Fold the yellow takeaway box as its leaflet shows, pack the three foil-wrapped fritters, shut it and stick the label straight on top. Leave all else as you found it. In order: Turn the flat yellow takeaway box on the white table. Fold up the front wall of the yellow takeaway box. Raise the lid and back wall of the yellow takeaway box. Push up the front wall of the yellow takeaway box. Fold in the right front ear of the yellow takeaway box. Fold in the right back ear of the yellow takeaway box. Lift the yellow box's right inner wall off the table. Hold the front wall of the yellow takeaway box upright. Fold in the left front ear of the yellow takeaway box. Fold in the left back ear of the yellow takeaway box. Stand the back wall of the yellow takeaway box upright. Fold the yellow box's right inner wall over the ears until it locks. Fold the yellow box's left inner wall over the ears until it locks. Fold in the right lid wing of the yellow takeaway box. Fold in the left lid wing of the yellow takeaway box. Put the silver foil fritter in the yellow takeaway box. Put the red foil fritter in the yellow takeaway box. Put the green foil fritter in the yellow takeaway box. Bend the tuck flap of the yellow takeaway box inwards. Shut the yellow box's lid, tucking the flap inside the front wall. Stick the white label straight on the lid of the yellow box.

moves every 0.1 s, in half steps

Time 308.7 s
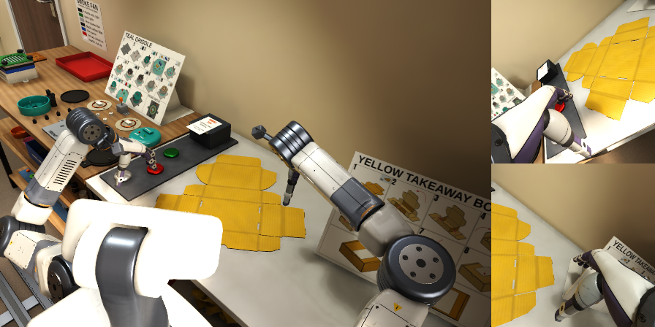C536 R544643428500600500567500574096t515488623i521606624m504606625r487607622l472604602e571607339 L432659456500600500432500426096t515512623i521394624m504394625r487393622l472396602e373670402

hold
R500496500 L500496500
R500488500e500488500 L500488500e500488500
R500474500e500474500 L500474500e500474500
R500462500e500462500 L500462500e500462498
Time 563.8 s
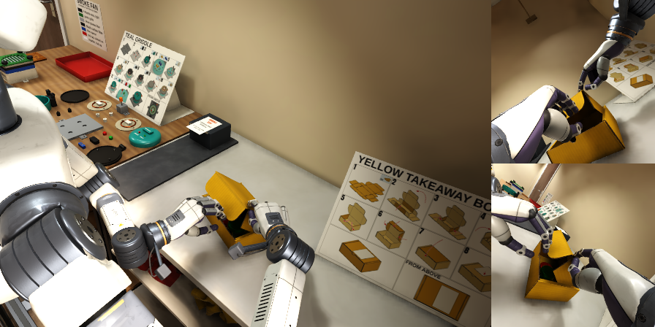C536 R519662412492587548486451586000t533578594i529609621m505540564r490538559l478538555e504641292 L493662417568555548455583468020t515471624i521436626m504435626r487435622l472433609e403669456

L531474519503502496500e518488512
R496504497 L531494517503500496500e514490509
R495508495498502500500 L525512516
R493510494496504499500 L518524510497500504500i500499500
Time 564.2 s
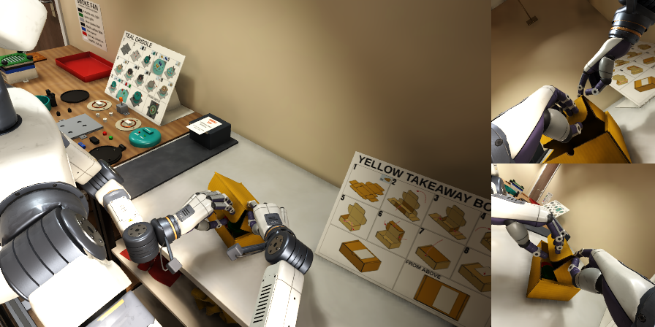C536 R518662412492588548487452586000t533578594i528610621m505540564r490538559l478538555e504641291 L499661420569554548456584469019t515471624i521438625m504435626r487435622l472433609e406667457

R495508495 L514528509494500509500
R496506497498502498500 L509520506
Li500498500
R500502500500500500500i501497502
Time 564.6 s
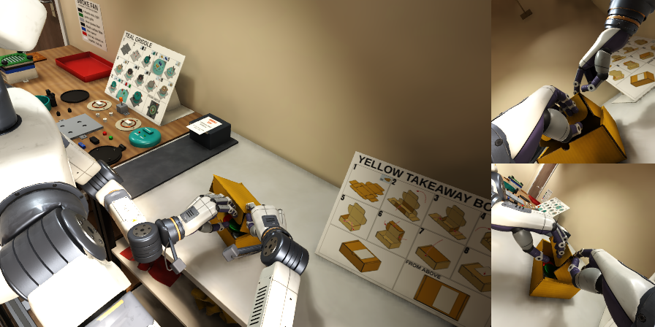C536 R517663411494588547487453587000t533578594i529609621m505540564r490538559l478538555e503640290 L500664421567557547453582467020t515471624i521437625m504435626r487435622l472433609e406667457

Li500497500
hold
Ri500498501 L500502500
R496504499 L496512501500504500500i501498501
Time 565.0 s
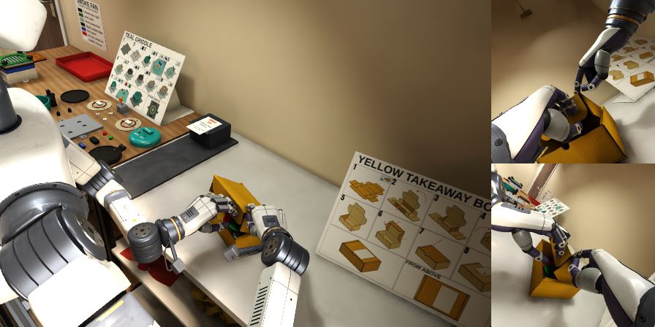C536 R517663411493588547488452587000t533578594i529609622m505540564r490538559l478538555e503640290 L500665421567557547453582467020t515471624i521436625m504435626r487435622l472433609e406667457

R495508497498502500500 L490522500500508500500
R493512496 L490526500
R491514496496500499500 L494524499i500499501
R491518494 L498522498
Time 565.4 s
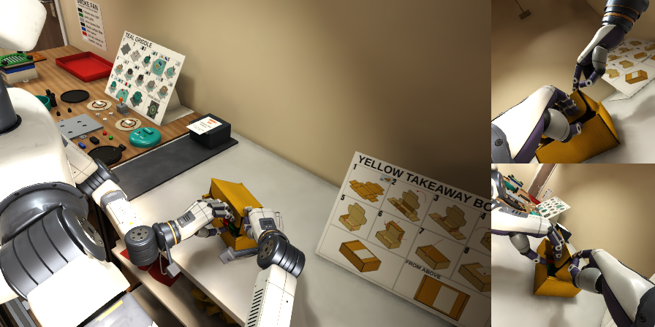C536 R516665410494589546488454588000t533578594i529609622m505540564r490538559l478538555e503640289 L498670421569557544452582469020t515471624i522435626m504436626r487435622l472433609e402668459

R491520494i500498500 L500520500
R491522494496500499500i501500499 L500516500e502500502
R491524494i501499500 L498514500i499500500m499499500
R491524494496500499500i501497500 L495510497
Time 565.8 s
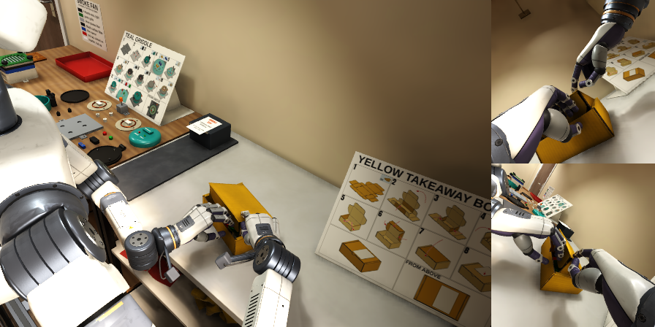C536 R514670409494589545488455588000t533578594i528612620m505540564r490538559l478538555e502641288 L497673421569557544452582469019t515471624i521435626m504438625r487435622l472433609e402668459

R491524496i501495501 L493506494i500501499
R493522496496498499500 L491504494m500496501
R495520497496498499500i502495502 L491502494
Ri502494502 L493500496m500495501
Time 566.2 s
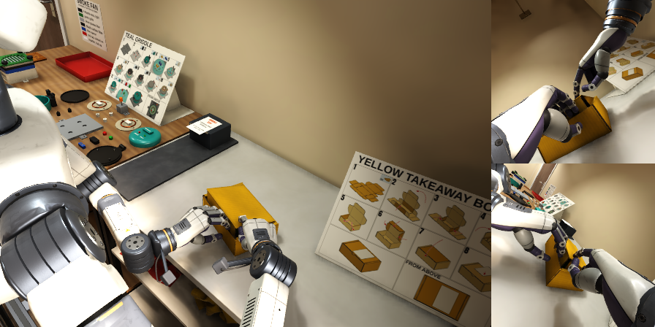C536 R513673408494590544488456589000t533578594i528612620m505540564r490538559l478538555e501641287 L495674419569557544452582469019t515471624i521436625m504437625r487435622l472433609e401669458

R498508500 Lm500496501
Ri501494502 L500500500
R500502500i501495502
L500500498
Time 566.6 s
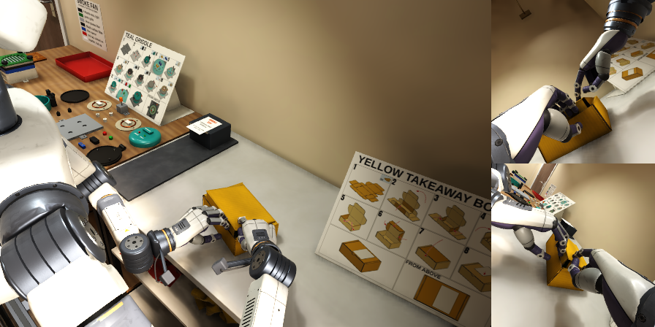C536 R513674408494590543488456589000t533578594i529610621m505540564r490538559l478538555e500642288 L495674419569557544452582469020t515471624i521436625m504435625r487435622l472433609e400669458

Ri501494502 L488494491i500499501
R500504498 L475486484m500499501
R498512498498500500500 L469474483497500504500m500501500
R498520498i500496502 L473462484497502505500m500502500e498500500
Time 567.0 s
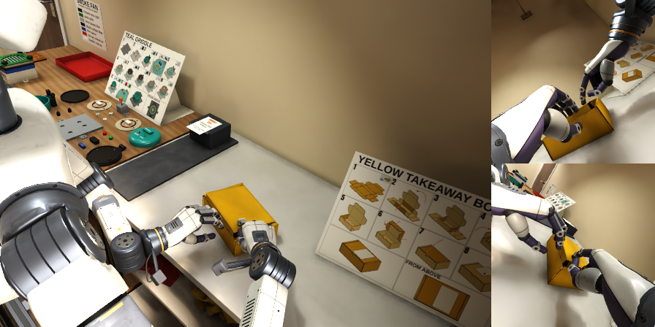C536 R512675408494590543488457589000t533578594i530607622m505540564r490538559l478538555e500642288 L490670416568559544451581468021t515471624i521435626m504434626r487435622l472433609e399670457

R498524500496500499500 L478448487494500509500e509498498
R500522500i499497501 L486442491494500511500e516498493
R500522500i499498501 L493458494494500509500
R500520500498500500500
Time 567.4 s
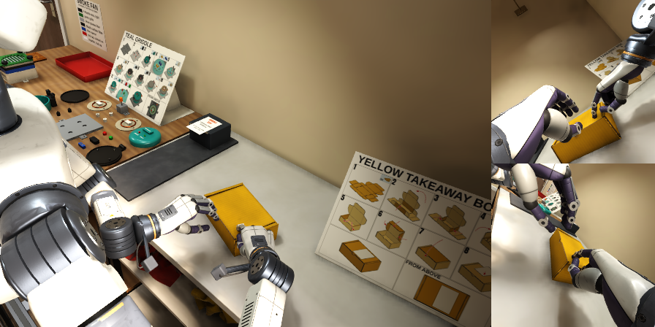C536 R512679408494591542488458590000t533578594i530609622m505540564r490538559l478538555e499643288 L487661415565565541446576465020t515471624i521435626m504436626r487435622l472433609e401670456

R500514500i499499501
hold
Ri499497501
Ri499495501 L500500502
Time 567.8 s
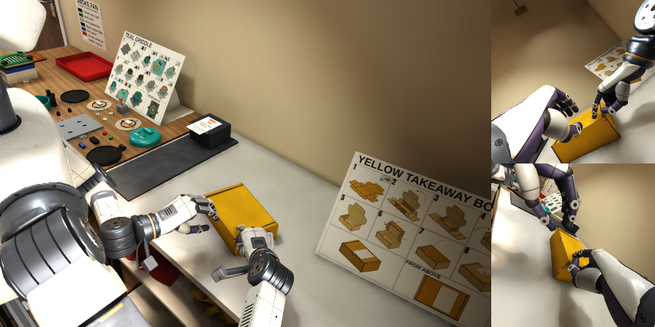C536 R512680408494590542488457590000t533578594i529612621m505540564r490538559l478538555e499644288 L487661414565564541446576465020t515471624i521435626m504436626r487435622l472433609e401670456

hold
hold
hold
R506484501 L476500538t500505500i500495499m500495499r500495500l500495500
R510464502496502499500i499494503 L450498575e436478570
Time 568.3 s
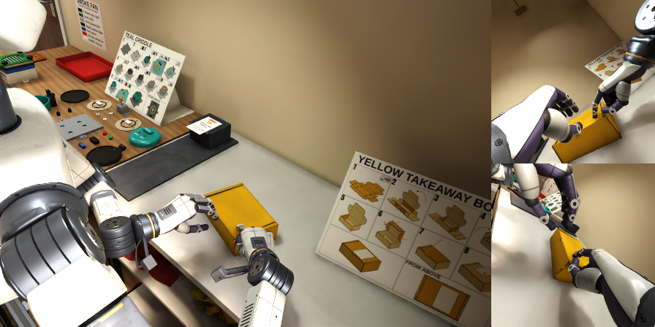C536 R512679408494591542488458590000t533578594i529610621m505540564r490538559l478538555e499643288 L486661417564564541446577465022t515471624i521435626m504435625r487434622l472432609e399669458

R518450504 L435496597m500496500e418464591
R524452501496500499500i500501500 L433494594i500499500e414454588
R544468493496496499500i501503499 L440496594500498498500e410446581
R561484490496494499500i501504498 L449498600502494498500e411438575
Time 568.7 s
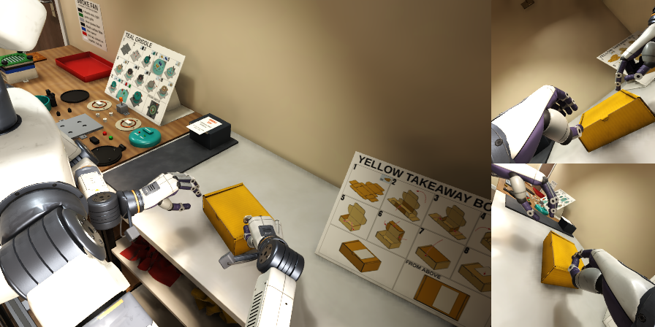C536 R518671407495592539487460591000t533578594i528608622m505540564r490538559l478538555e503640289 L473660436565564541446577465030t515475624i521431625m504431625r487430622l472428609e381660476

R571492490496494499500 L458504606502492498500e417432566
R571494490496494499500 L463506609503490496500e423430557
R571496490494494499500 L467506612505490495500e426428550
R570496490494494499500 L467506612505488495500e432426541
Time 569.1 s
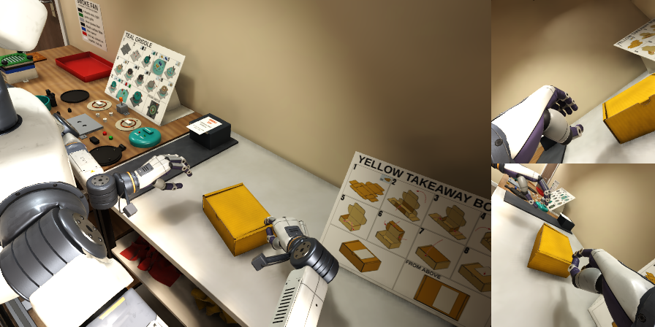C536 R532669405493593536483463591000t533578594i529610621m505540564r490538559l478538555e507639293 L465661459564562546450579464030t515475624i521431625m504431625r487430622l472428609e365646489

R571496490496496499500 L468504612505488497500
R568496490496496499500 L468506612503488496500
R544498493 L468506612503488496500
L467506612503488495500
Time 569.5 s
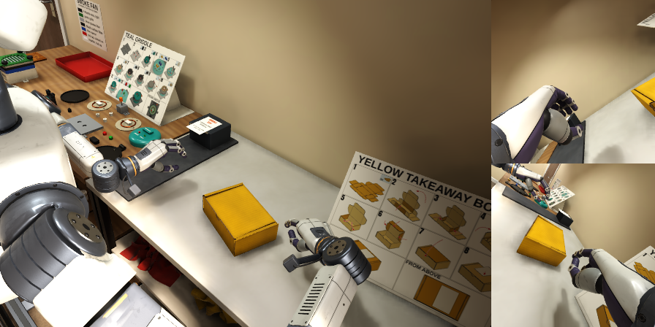C536 R545668403492594534480465592000t533578594i529610621m505540564r490538559l478538555e510638299 L458662482561559553455581462030t515475624i521431625m504431625r487430622l472428609e352631494

L467506612505488495500
L467506612505488497500
L468506612505488497500e476450509
L470506612505490495500
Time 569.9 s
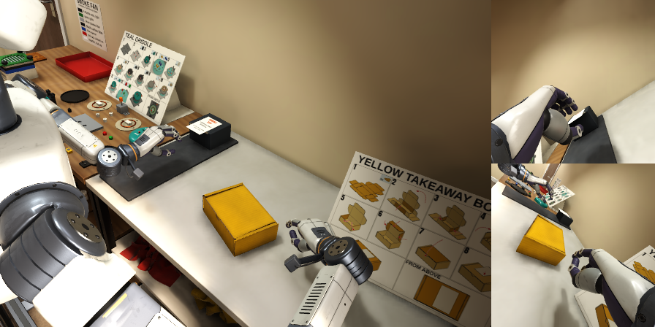C536 R545668403493594534480466592000t533578594i529610621m505540564r490538559l478538555e510638299 L451663505558555559461583461030t515475624i521431625m504431625r487430622l472428609e345620496

L487512603505492495500
L506520589505494495500
L528526573508496493500
L539528559508498491500
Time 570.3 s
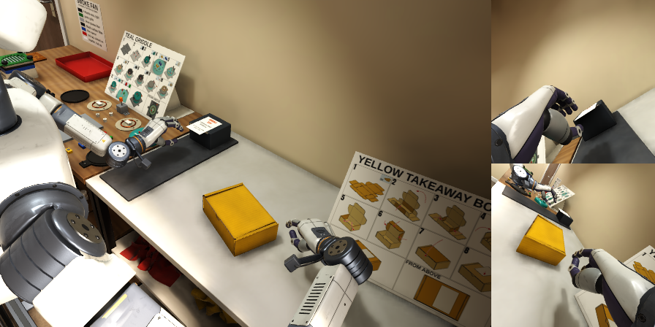C536 R545668403493594534480466592000t533578594i529610621m505540564r490538559l478538555e510638299 L452666524558550564466586463030t515475624i521431625m504431625r487430622l472428609e346620497

L530520533
L514508513502498498500
hold
L498498498
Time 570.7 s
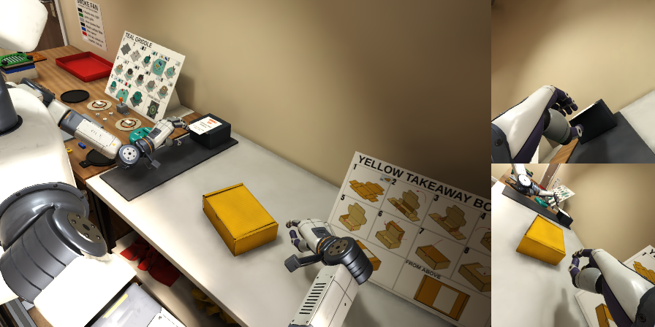C536 R545668403493594534480466592000t533578594i529610621m505540564r490538559l478538555e510638299 L456669529559547566469588465030t515475624i521431625m504431625r487430622l472428609e350624497

L502500500
L513500517500502500500
L526500534500504500500
L529500539
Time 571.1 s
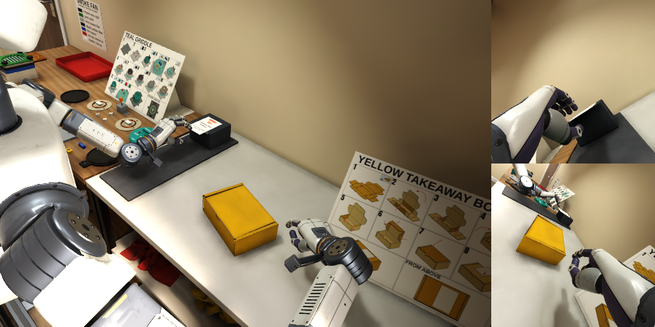C536 R545669403493594534480466592000t533578594i529610621m505540564r490538559l478538555e510638299 L458668532560547565468588465030t515475624i521431625m504431625r487430622l472428609e351625497

L528500532500502500500
L525498528
L523500525e522504504
L515500517
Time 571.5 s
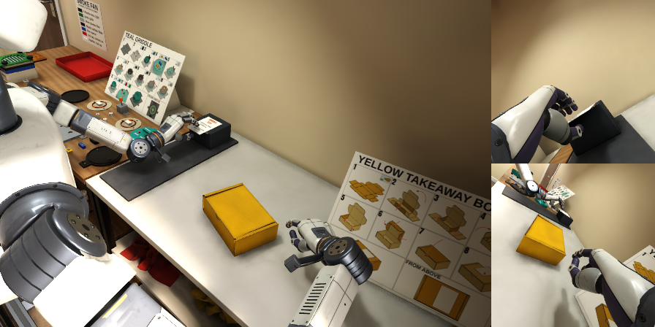C536 R545668403493594534480466592000t533578594i529610621m505540564r490538559l478538555e510638299 L464668538560547564468588465030t515475624i521431625m504431625r487430622l472428609e355627497

hold
hold
hold
hold
Lt500496500i500504500m500505500r500505500l500505501
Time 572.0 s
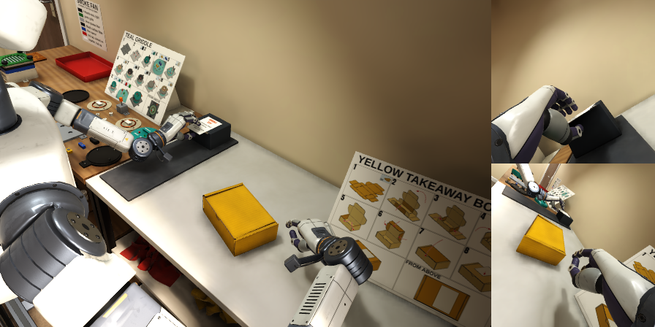C536 R545669403493594534480466592000t533578594i529610621m505540564r490538559l478538555e510638299 L464668539560547565468588465029t515475624i521431625m504431625r487431622l472428609e356627498

hold
Lt500496500i500504500m500505500r500505500l500505500
Lt500497500i500504500m500505500r500505500l500506500
Lt500497500i500504500m500505500r500505500l500506500
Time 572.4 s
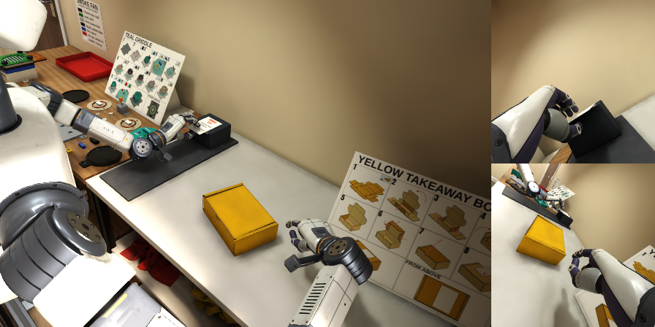C536 R545669403493594534480466592000t533578594i529610621m505540564r490538559l478538555e510638299 L464668539560547565468588465019t515471624i521436625m504438625r487437622l472436609e356627498

Lt500497500i500504500m500505500r500505500l500505500
Lt500497500i500504500m500505500r500506500l500506500
Lt500496500i500504500m500505500r500506500l500506500
Li500504500m500505500r501506500l500506500
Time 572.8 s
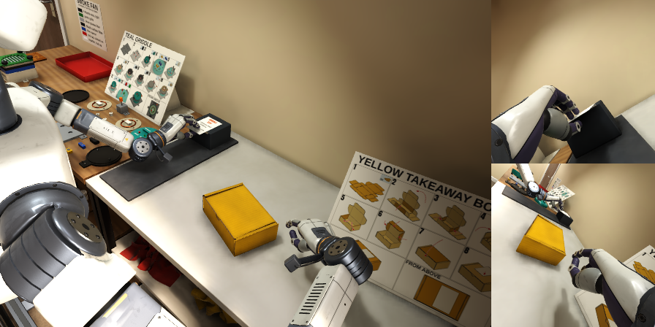C536 R545669403493594534480466592000t533578594i529610621m505540564r490538559l478538555e510638299 L464668539560547565468588465009t516467624i521441625m504444626r487445622l472443610e356627498

Lt499496500i500505500m500506500r501505500l500505500
Lt499496500i500505500m500501499r500504500
Lt500496500i500505500m500500499
Lt500496500i500505500
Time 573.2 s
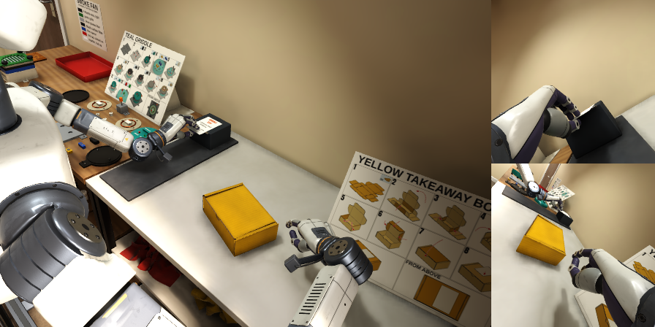C536 R545668403493594534480466592000t533578594i529610621m505540564r490538559l478538555e510638299 L464668539560547565468588466003t515463624i521446626m504445625r487448622l472447610e356626498

Lt501498499i500501499m500502499l500503500
Lt501493498i499503498m500503499r501503499
Lt501489496i499505497m501504499r501504498
Li499506497
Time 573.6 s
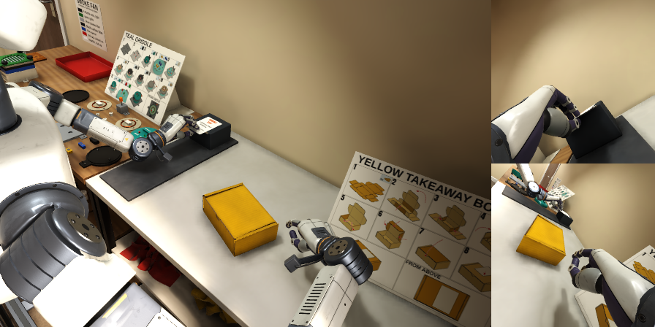C536 R545668403493594534480466592000t533578594i529610621m505540564r490538559l478538555e510638299 L464668539560547565468588466000t515461624i521446625m504446625r487448622l472450610e356626498

L500500500i500506498m500504499
L497494495
L492484490498500502500m500504498
L488476487i499506498
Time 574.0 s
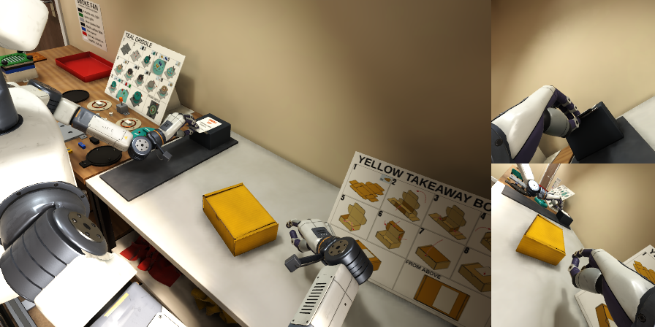C536 R545669403493594534480466592000t533578594i529610621m505540564r490538559l478538555e510638299 L464666538560548564467588465000t515460623i521447625m504447625r488450621l472450610e355625498

L483468482498500502500m501504498r500502499l500501500
L482466480498500502500
L480468477497500504500
L479468475497500504500
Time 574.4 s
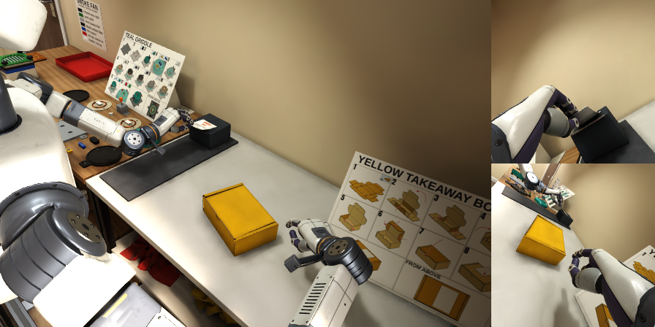C536 R545669403493594534480466592000t533578594i529610621m505540564r490538559l478538555e510638299 L460660534559550564466587464000t515459623i521448625m504448625r488451621l472451610e350620498

L477466475498500502500
L473466472498500502500
L472466470498500502500
L467466464498500502500
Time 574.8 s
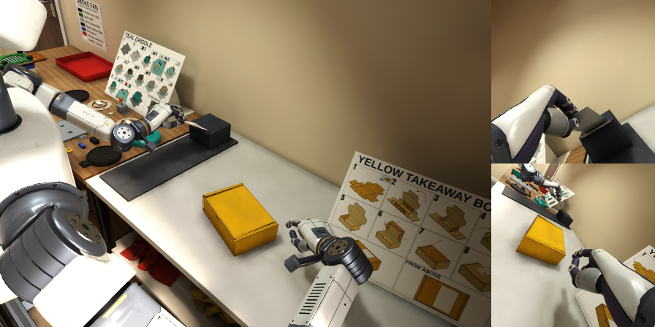C536 R545669403493594534480466592000t533578594i529610621m505540564r490538559l478538555e510638299 L454653528558552563465586462000t515459623i521448625m504448625r487451621l472451610e344614498

L460466455498500502500
L455466452
L457468452
L472478470
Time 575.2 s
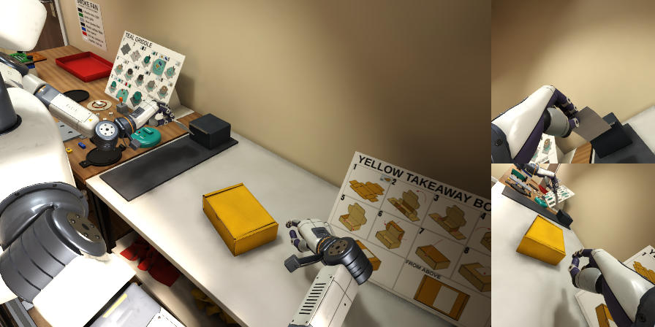C536 R545668403493594534480465592000t533578594i529610621m505540564r490538559l478538555e510638299 L445646518558553563464585461000t515459623i521448625m504448625r487451621l472451610e337605496

hold
hold
hold
hold
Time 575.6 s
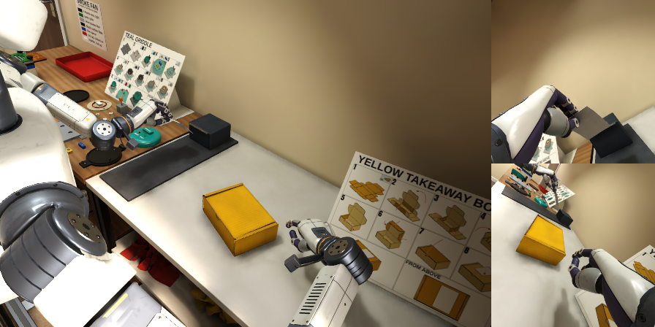C536 R545669403493594534480466592000t533578594i529610621m505540564r490538559l478538555e510638299 L445646518558553562464585461000t515459623i521448625m504448625r488451621l472451610e336604495

hold
L513500478500504502500
L526500454500506502500
L533500441500506500500
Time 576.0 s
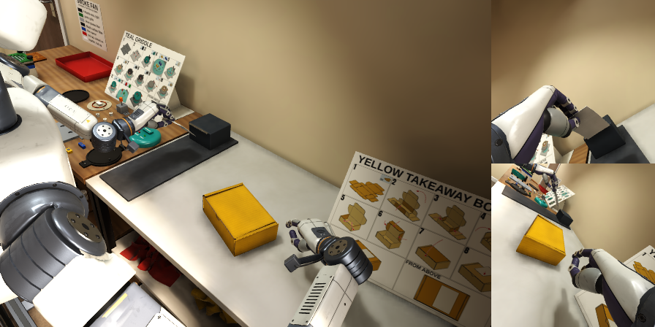C536 R545669403493594534480466592000t533578594i529610621m505540564r490538559l478538555e510638299 L448646512559553561463585462000t515459623i521448625m504448625r487451621l472451610e337606496

L533500441500506500500
L532498443500508500500
L532498443500508500500e529532508
L532500443498508500500
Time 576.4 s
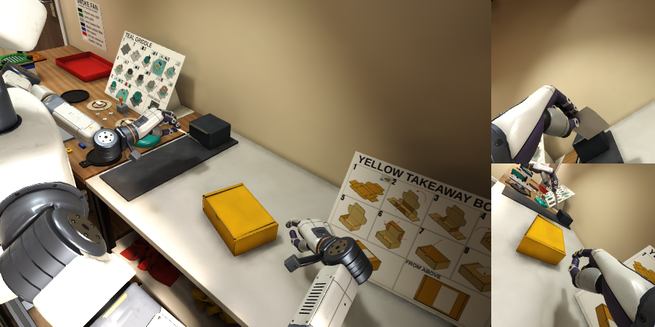C536 R545669403493594534480466592000t533578594i529610621m505540564r490538559l478538555e510638299 L455645500562553558461585464000t515459623i521448625m504448625r487451621l472451610e343613497

L532500443498508500500
L532500443500508500500
L532498443500508500500
L532498443500508500500
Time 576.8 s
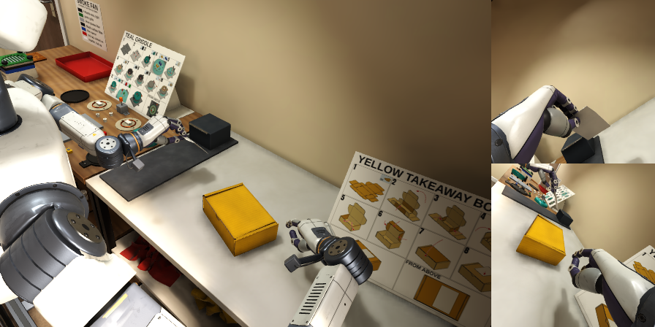C536 R545668403493594534480466592000t533578594i529610621m505540564r490538559l478538555e510638299 L461645488565553554459585466000t515459623i521448625m504448625r487451621l472451610e350622498

L532498443500508500500
L532500443500506500500
L532500443500506500500e550544494
L532500443500508500500e549542490
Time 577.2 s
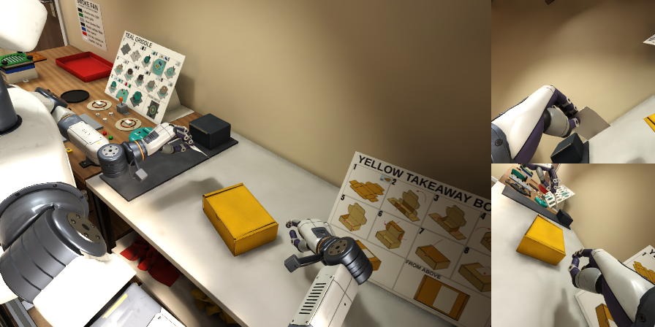C536 R545669403493594534480466592000t533578594i529610621m505540564r490538559l478538555e510638299 L468645477567553551457585468000t515459623i521448625m504448625r487451621l472451610e358631496

L533498441500508498500e551540490
L533500441500508500500
L532500443500508500500
L532500445500506500500
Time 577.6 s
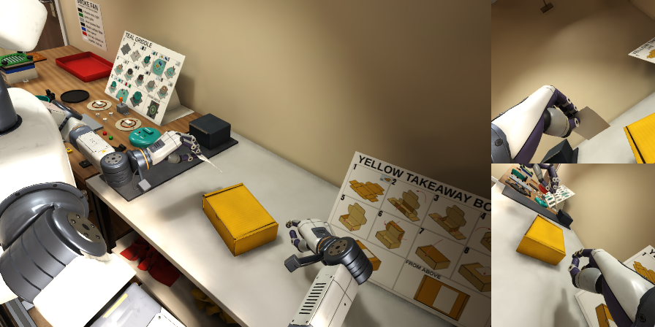C536 R545669403493594534480466592000t533578594i529610621m505540564r490538559l478538555e510638299 L475645465570553548456585470000t515459623i521448625m504448625r487451621l472451610e369639494

L532500443500506500500
L536500444500506500500e557534479
L537500449500506500500e557530479
L539500449500506500500t500494498e556528477
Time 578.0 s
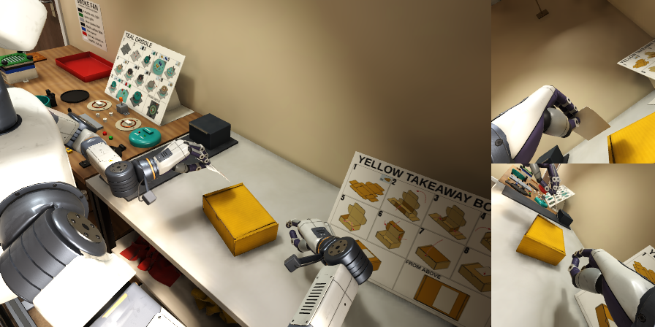C536 R545669403493594534480466592000t533578594i529610621m505540564r490538559l478538555e510638299 L482645454572553545455585472000t515459623i521448625m504448625r487451621l472451610e380647489

L540504447500506500500e557530471
L550504445e567530465
L565508444500504500500e576532457
L577510445e582526452
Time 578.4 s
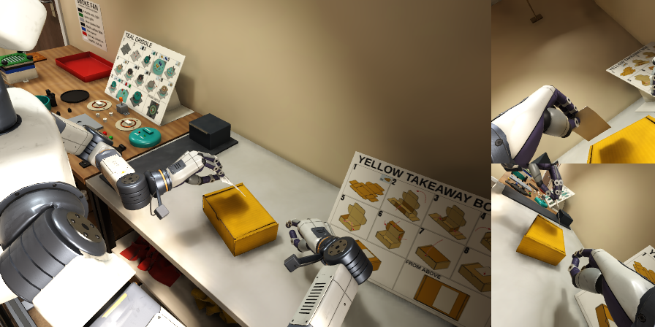C536 R545669403493594534480466592000t533578594i529610621m505540564r490538559l478538555e510638299 L493646442573553543454585473000t515460623i521448625m504448625r487451621l472451610e394653482

L578512449e577522453
L564518458e560516457
L547524469e539512467
L526518485
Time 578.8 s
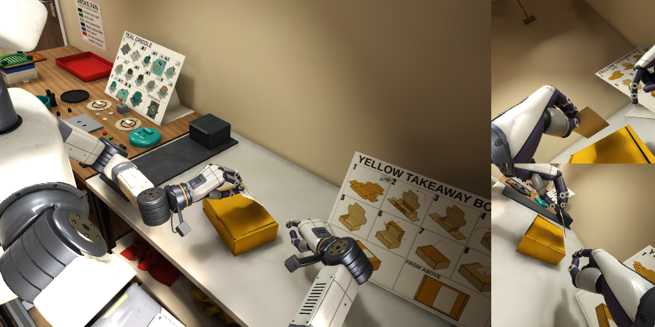C536 R545668403493594534480466592000t533578594i529610621m505540564r490538559l478538555e510638299 L506650434573553543454585474000t515460623i521448625m504448625r487451621l472451610e406657473

hold
L500500500
hold
L500502500
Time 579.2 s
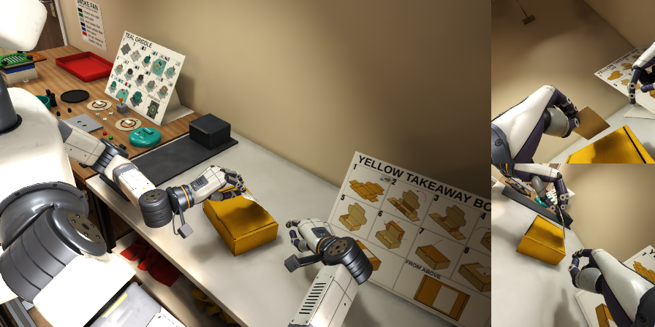C536 R545669403493594534480466592000t533578594i529610621m505540564r490538559l478538555e510638299 L506650434573553543454585474000t515460623i521448625m504448625r487451621l472451610e407657472

L502512498504500503500
L504522499509498506500
L504524499
L500520500
